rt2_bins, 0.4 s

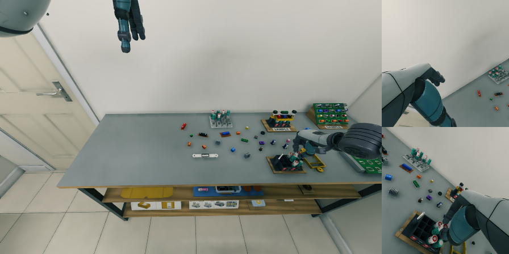R 555 -514 115, 1 -12 -99, 100 1 1, 3, tips 21 42 153, 24 75 154, 9 56 79. L 656 159 552, 0 0 -100, -100 0 0, 119, tips 21 14 152, 30 -130 154, 6 -130 154. Base. Camera 188 -1 646, 72 -1 -70, -2 -100 0

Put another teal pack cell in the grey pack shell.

0 128 128 113 128 128 128 246 126 116 131 126 140 132 128 128 128 128 128 128 128 128 128 0 128 128 128 128 128 128 128 128 128 128 128 128
